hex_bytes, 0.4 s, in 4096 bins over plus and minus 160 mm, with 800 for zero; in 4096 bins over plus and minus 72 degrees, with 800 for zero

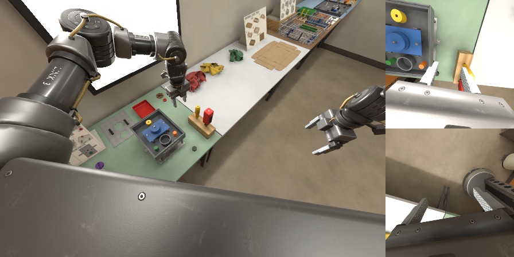R 489 467 233, 0 100 0, -21 0 -98, 110. L -71 525 485, 0 100 0, 78 0 63, 54. Base. Camera 1595, 0 86 52, 100 0 0

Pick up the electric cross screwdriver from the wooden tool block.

800800800800800800000463AAA73A8017F17B7836800800800
